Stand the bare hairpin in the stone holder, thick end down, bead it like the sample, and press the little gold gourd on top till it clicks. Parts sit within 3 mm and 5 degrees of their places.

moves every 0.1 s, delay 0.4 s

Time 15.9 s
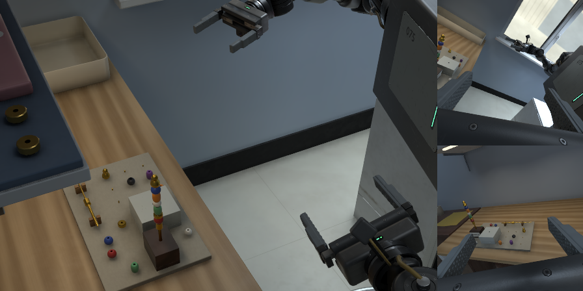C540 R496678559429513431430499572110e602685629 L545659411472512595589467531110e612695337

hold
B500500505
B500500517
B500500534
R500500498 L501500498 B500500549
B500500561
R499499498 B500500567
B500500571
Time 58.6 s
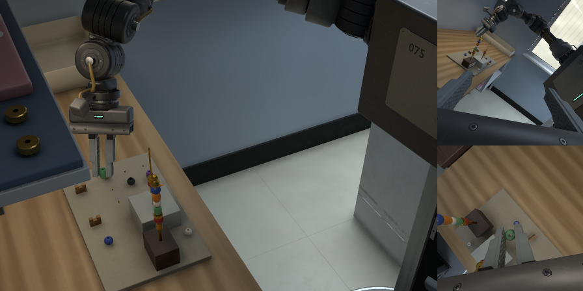C540 R445695465496589455400500508014e481627549 L579660387437512577570467563110e670695345

R529493519500519500500
R532498520500516499500
R532502518500511499500e507497514
R525506511500506500500e505496508
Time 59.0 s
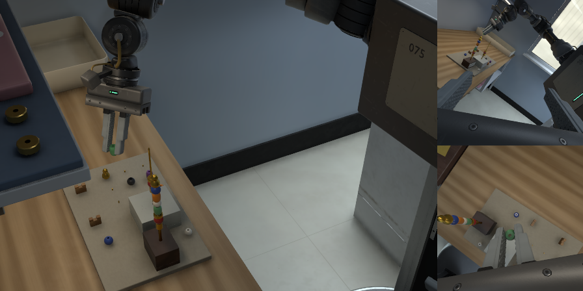C540 R451687472484589457406499535014e484624558 L580660387437512577570467563110e670695345

R516507504e502499504
R508506500
hold
R500500499500500499500
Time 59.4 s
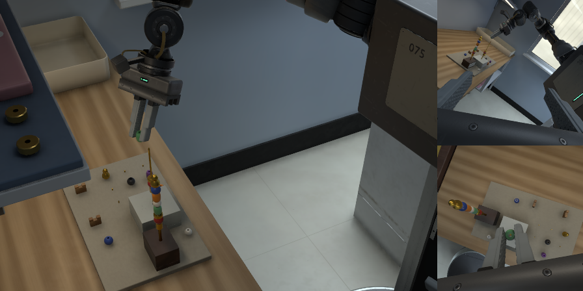C540 R463686479475589462416500555014e487623566 L580660387437512577570467563110e670695345

hold
hold
R499500499
R498500497501500500500
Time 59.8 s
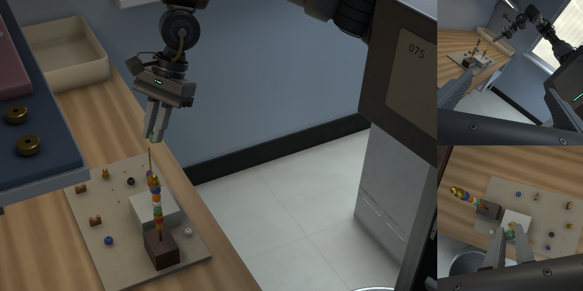C540 R467688480474589462417499556014e487623567 L579660387437512577570467563110e670695345

R497500496
R497501495501500500500
R497501495501500500500
R497501495
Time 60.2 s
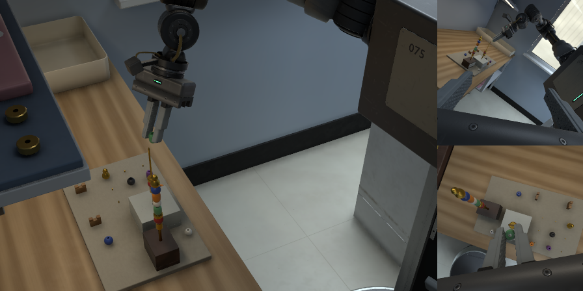C540 R467687480474589462417500556014e487623566 L580660387437512576570467563110e670695345

R498501496
R499501497
R499502498
R500503499
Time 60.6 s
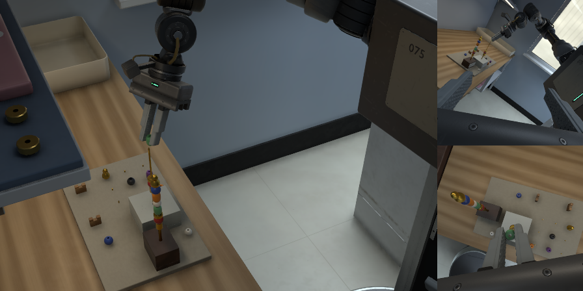C540 R466688478474589464417499556014e486622564 L580660387437512576570467563110e670695345

R500505500
R500505501
hold
hold
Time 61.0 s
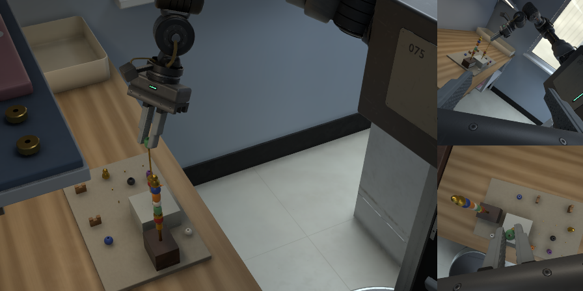C540 R465688477474590464417499556014e485622562 L580660387437512576570467563110e670695345

hold
hold
R500509500
R500519500
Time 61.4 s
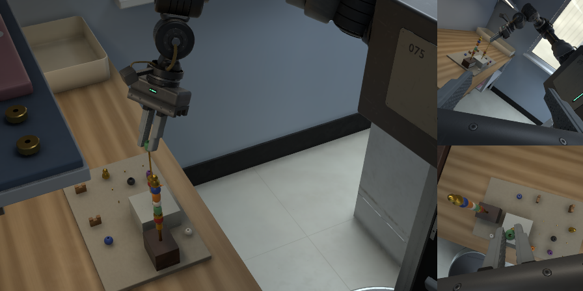C540 R465690477474590464417499556014e485623562 L579660387437512576570467563110e670695345

R500527500
R500529500
R500529501
R500525501
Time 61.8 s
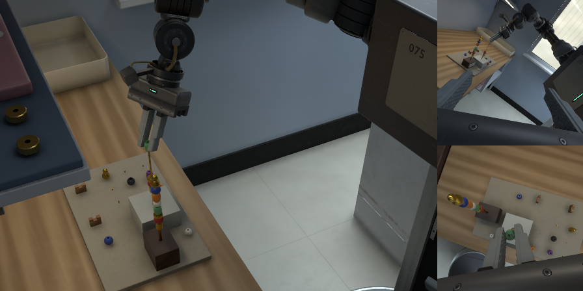C540 R465691477474590464417499556014e485624562 L580660387437512576570467563110e670695345

R500519500
R500513500500500500510
R501507500
hold
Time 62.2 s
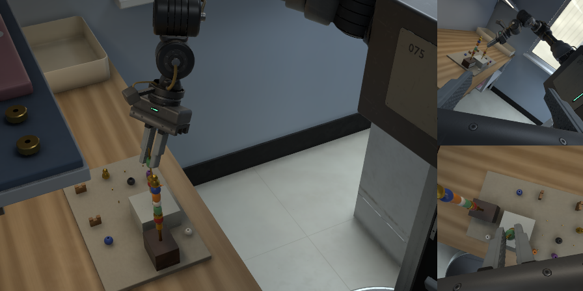C540 R465702477474590464417499556014e484630562 L579660387437512576570467563110e670695345

R500500500
hold
hold
hold
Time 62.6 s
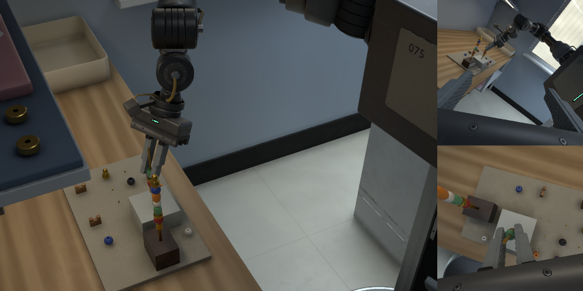C540 R465708477474590464417499557018e483634562 L579660387437512576570467563110e670695345

R505497506500502500500
R510495512500504500500
R515496513500511500500e502492503
R517501510500516500500
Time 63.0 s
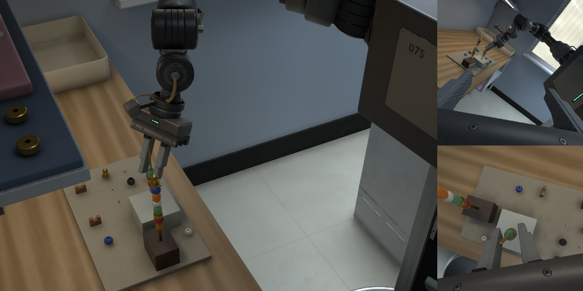C540 R465708477474590464417499556024e483634562 L579660387437512576570467563110e670695345

R516507503500520499500
R515512496501521499500
R513515491501521499500e488492456
R511515490500520499500e490488452
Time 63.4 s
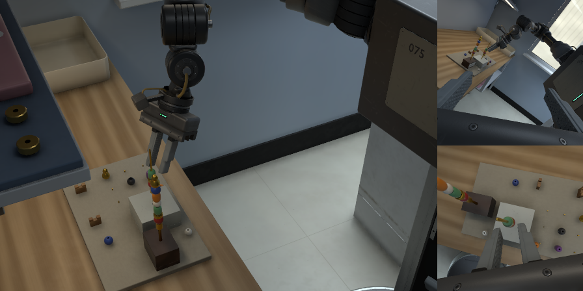C540 R469707481471590466423499564024e484632564 L580659387437512577570467563110e670695345

R510513490500521499500e493484448
R509512490500521499500e496482444
R508513490500521499500e498488447
R507513489500521500500e501488445
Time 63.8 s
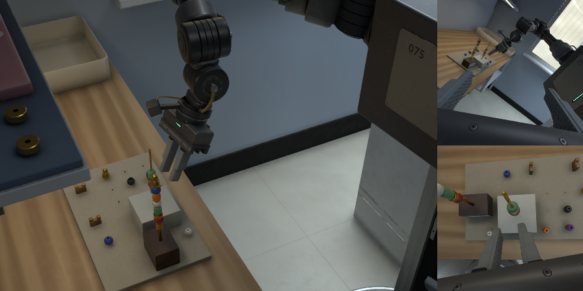C540 R475712479464590476444500583024e481630552 L579660387437512576570467563110e670695345

R507514489500521499500e504492447
R506514489500521499500e505497451
R506515489500521499500e505504457
R506516489500520499500e507504458
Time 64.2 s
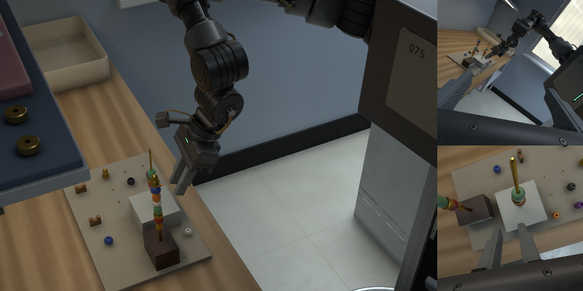C540 R478717475460590487470500595024e479624532 L580660387437512576570467563110e670695345

R505518489500520499500e509503459
R504519489500520500500e509506462
R503519493500516500500
R502518496500512500500
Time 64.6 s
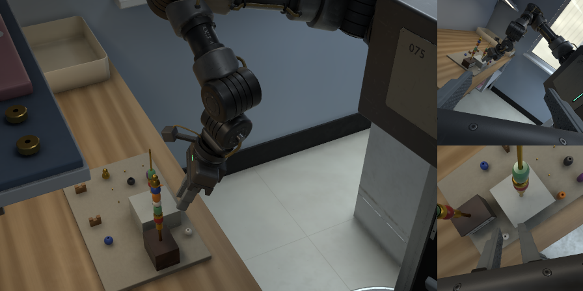C540 R481723471458591499498500600024e481623512 L580660387437512576570467563110e670695345

R500511498
hold
R500500500500500500500
hold
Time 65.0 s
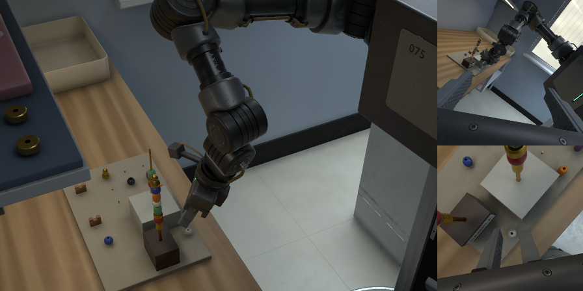C540 R482730467460591509522500598024e484626498 L580660387437512576570467563110e670695345

hold
R500507501
R500514501
R500516501
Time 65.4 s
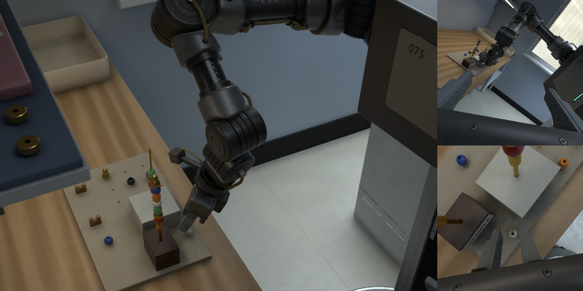C540 R482732467460591510525500597024e484628496 L580660387437512576570467563110e670695345

R500513500
R500509500
R501506500
hold
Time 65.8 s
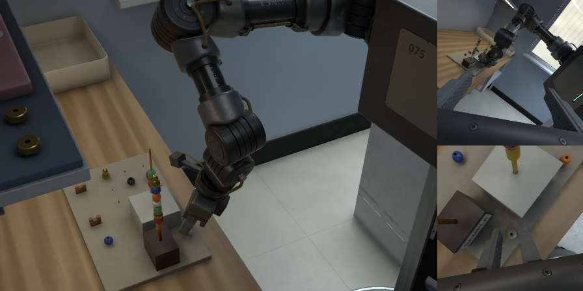C540 R482735467460591510525500597024e484631496 L580660387437512576570467563110e670695345

hold
hold
R500500500500500500488
hold
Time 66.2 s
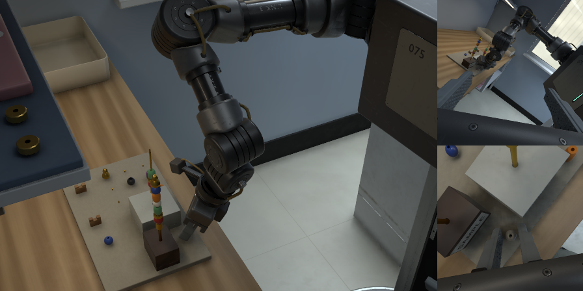C540 R483739467460591510525500597024e484634495 L580660387437512576570467563110e670695345

hold
hold
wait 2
R500500500500500500497
hold
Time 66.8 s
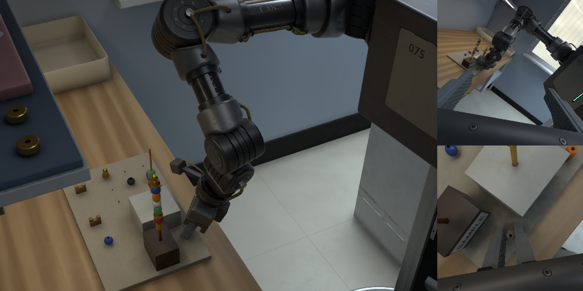C540 R483739467460591510525500597014e484634495 L580660387437512576570467563110e670695345

hold
R500492500
R500484501500498500500
R500477501500494500500
R501474502500490500500
R502470502500486500500
R502468503500483500500e500471519
R502467504500482500500e500470524
R501467505500481500500e500471529
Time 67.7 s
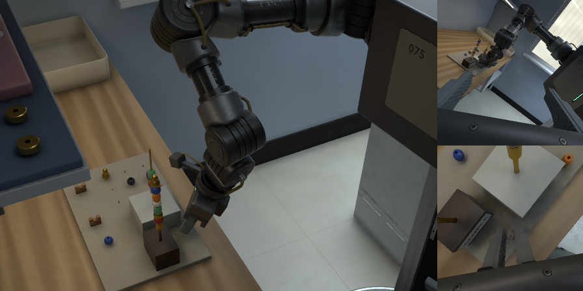C540 R483734467460591509522500598014e484630496 L579660387437512577570467563110e670695345

R499469507500481499500
R496469509500480500500
R493471510500480500500
R491473511500481500500
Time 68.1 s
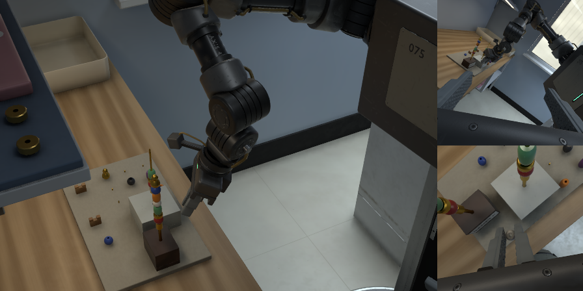C540 R483721468458591500501500600014e483619504 L579660387437512577570467563110e670695345

R489473512500481500500
R487474513500481500500
R486473514500480500500
R484473513500480500500
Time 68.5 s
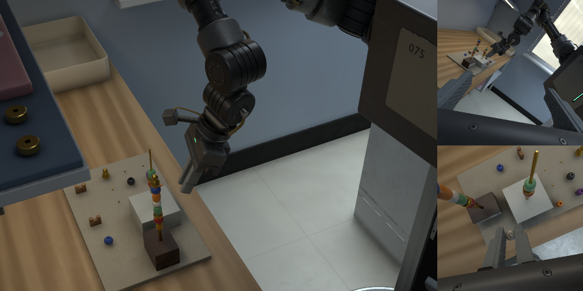C540 R482709471460591489474500597014e483611520 L580660387437512577570467563110e670695345

R482473512500481500500
R481474510500482500500e512499541
R482482505500487500500
R484490500500492500500
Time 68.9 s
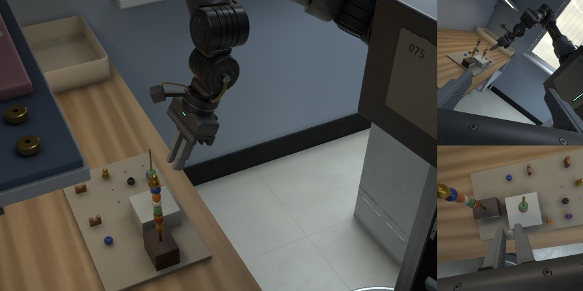C540 R477699476464591479450500586014e484609542 L580660387437512577570467563110e670695345

R490497497500496500500
hold
hold
hold
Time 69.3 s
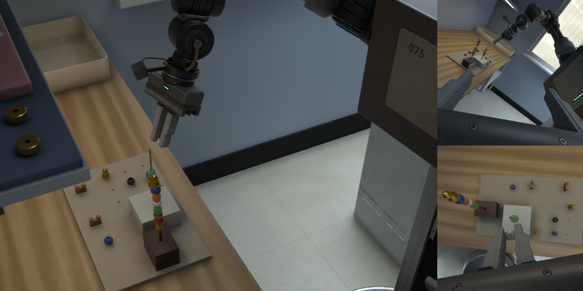C540 R470689480470591471431501572014e488609558 L580659387437512577570467563110e670695345

hold
hold
R499500499
R498500497501500501500
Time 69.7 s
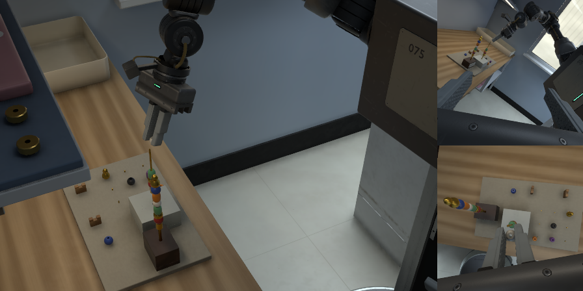C540 R467688479472591470428501570014e488609559 L579660387437512576570467563110e670695345

R498500496
R497500495502500501500
R497500495
R497501495501500501500
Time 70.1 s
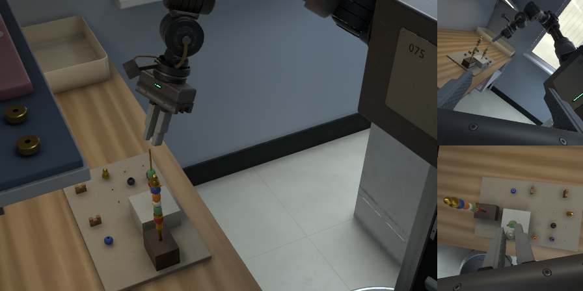C540 R467688479471591470428501570014e488609559 L579660387437512576570467563110e670695345

R498501496
R498501497
R499502499
R500504500
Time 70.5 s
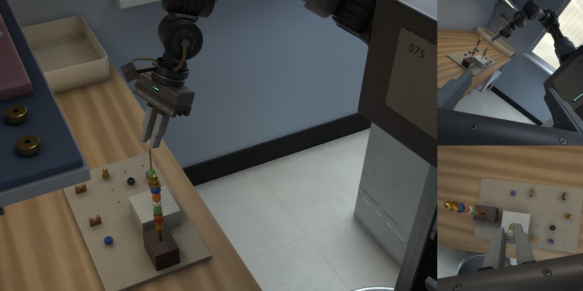C540 R466688477470591472428498570014e488608555 L580660387437512576570467563110e670695345

R500505500
R500505500
hold
hold
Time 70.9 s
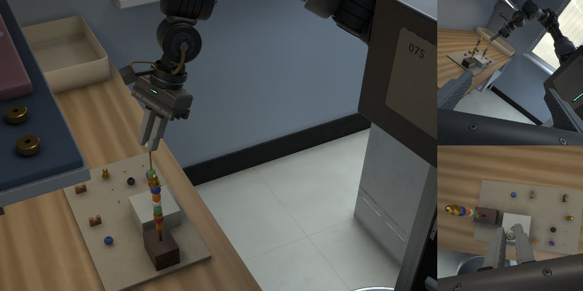C540 R466689476470591472428498570014e487608554 L580660387437512576570467563110e670695345

hold
R500509501
R500519501
R500526501
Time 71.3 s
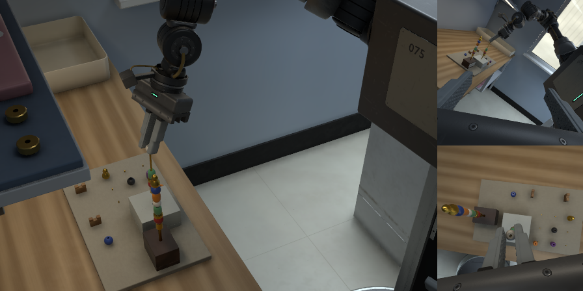C540 R466691476470591472428498570014e487609554 L579660387437512576570467563110e670695345

R499526500
R499522501
R500516501500500500510e497507496
R501508500
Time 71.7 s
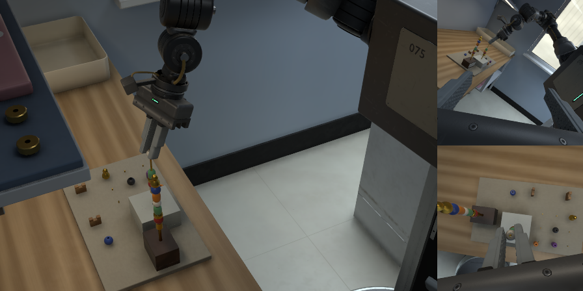C540 R466695476470591472428497570014e486611553 L580660387437512576570467563110e670695345

hold
hold
hold
hold
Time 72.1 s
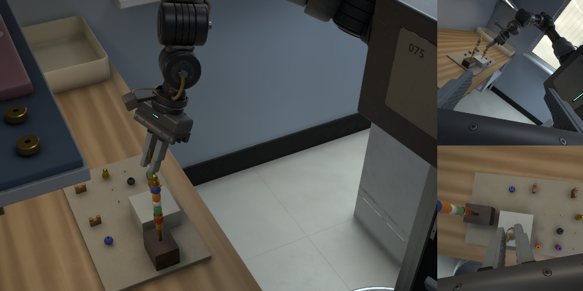C540 R465703477470591472428498570014e484617552 L579659387437512576570467563110e670695345

R505497506500498500500
R510495512500496500500
R512499518500490500500
R511506521500484500500
R506513521500480499500
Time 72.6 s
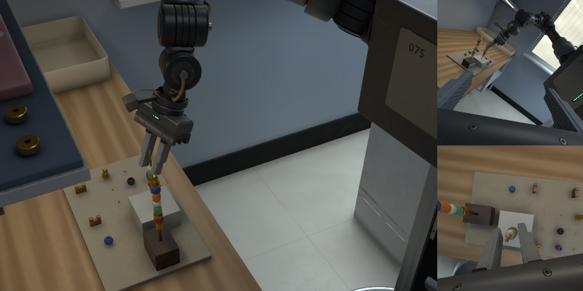C540 R466704477470591472428498570024e484616552 L579660387437512576570467563110e670695345

R502516518500480499500
R500518515500480499500
R500517514500479499500
R500517514499479500500
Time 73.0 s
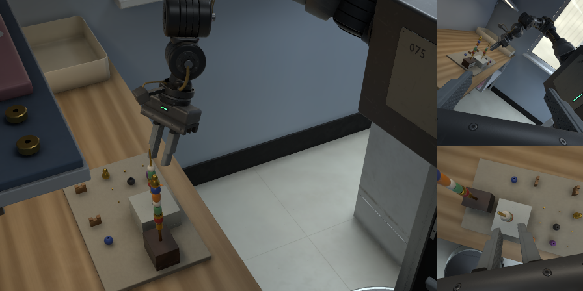C540 R470704483475591468418497557024e486619561 L580660387437512577570467563110e670695345

R499517513499479500500e506520516
R499518513500480500500e504519511
R498518512500480499500
R498519510500480499500
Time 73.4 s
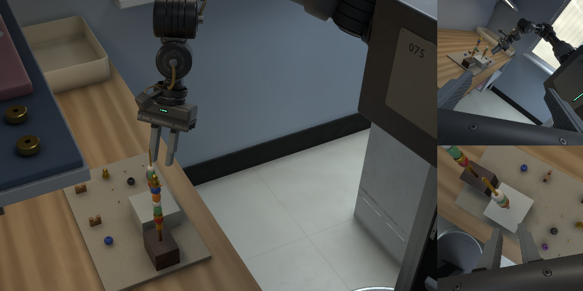C540 R470711490486592462405499532024e489626572 L579660387437512576570467563110e670695345

R497521508500480499500
R496524506499479500500
R496525504499480500500
R498524502500485500500
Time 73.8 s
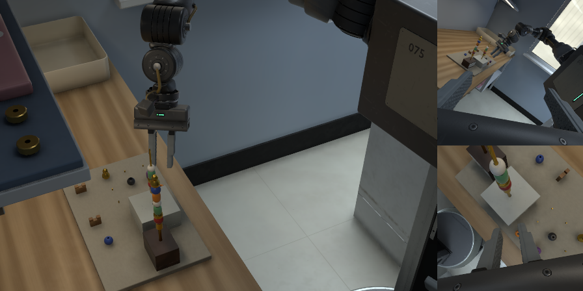C540 R469718495498591459400499505024e491633577 L579660387437512576570467563110e670695345

R499519500500491500500
R500512500500495500500
R500504500
hold
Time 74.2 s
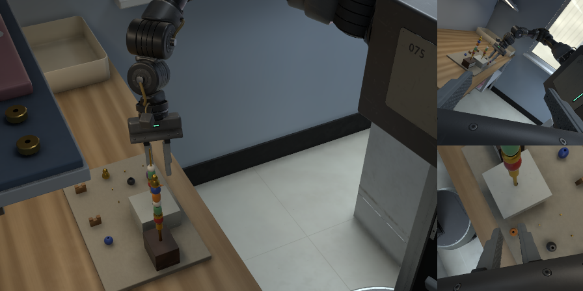C540 R468727497509591460403500477024e489636575 L579660387437512576570467563110e670695345

hold
hold
R500507500
R500514500e498510499
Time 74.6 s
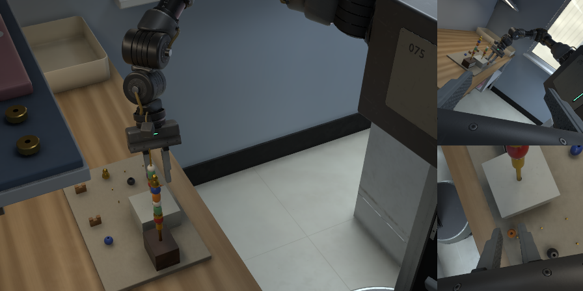C540 R468732497512591460404500471024e488638572 L580660387437512576570467563110e670695345

R501517500e499512497
R500514500e498511499
R500509500e498506499
R500505500
hold
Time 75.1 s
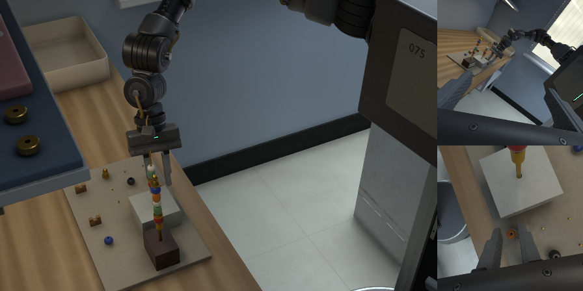C540 R468735497512591460404500471024e487640571 L580660387437512576570467563110e670695345

hold
hold
R500500500500500500487
hold
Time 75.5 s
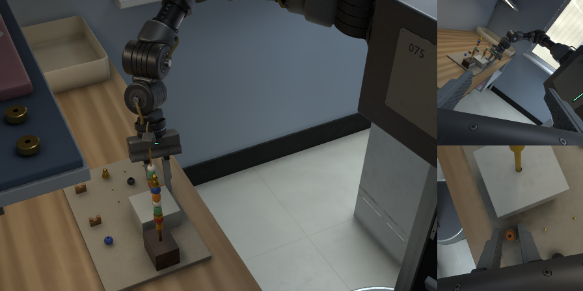C540 R468738497512591460404500471024e487643571 L580660387437512576570467563110e670695345

hold
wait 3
R500491500500501500500
R500481499500503500500
R500471497500509500500
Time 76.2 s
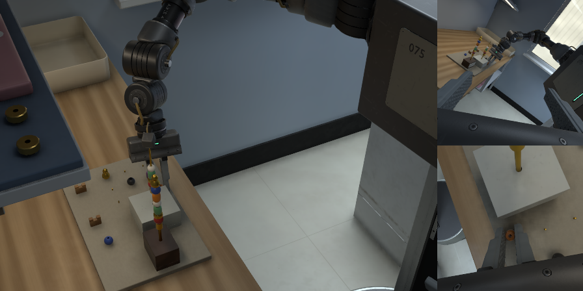C540 R468738497512591460404500472015e487643571 L579660387437512576570467563110e670695345

R501466495500514500500
R501462491500518500500
R501461489500520500500
R501462487500521500500
R502463487500520500500
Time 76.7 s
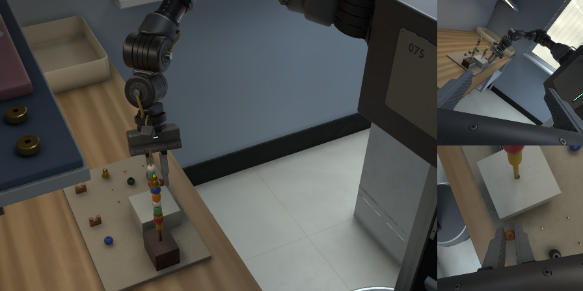C540 R468732496510591460403500477015e488641573 L579660387437512577570467563110e670695345

R502464487500520500500e499483495
R501464488500521500500e498481492
R501463487500522500500e497478489
R502462487500521500500e497476487
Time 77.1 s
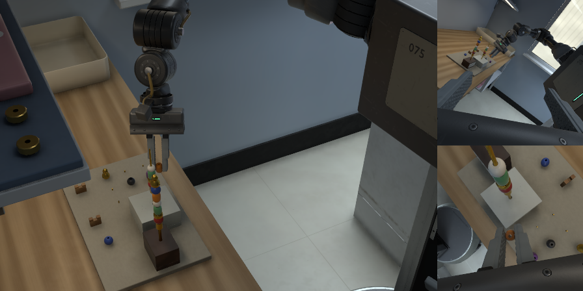C540 R468717492499591459400500503015e490636576 L579660387437512577570467563110e670695345

R501462486500520500500
R500464485500519499500
R498474484500514499500
R496485485500509500500
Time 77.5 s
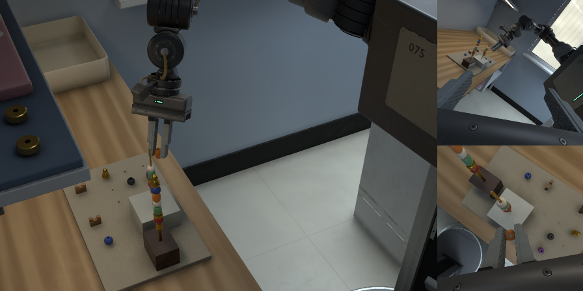C540 R469703487487591460405500531015e490629574 L579660387437512577570467563110e670695345

R495495490
R497498496
hold
hold
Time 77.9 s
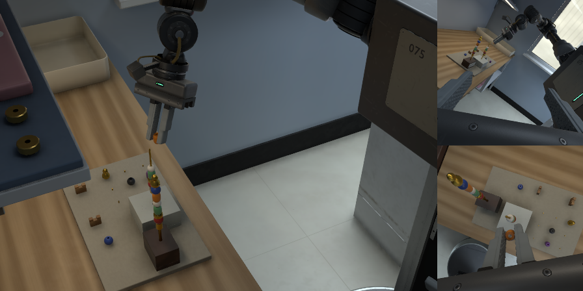C540 R469689482478591465415500553015e488619566 L580660387437512577570467563110e670695345

hold
R500500499
R498501497501500500500
R497501496
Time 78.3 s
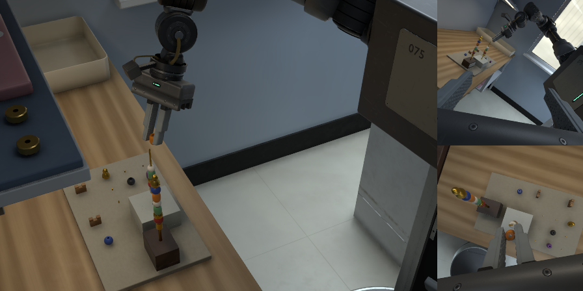C540 R468688479477591465417500556015e487618563 L579660387437512577570467563110e670695345

R497501495501500500500
R497501495501500501500
R497501495501500501500
R498501497
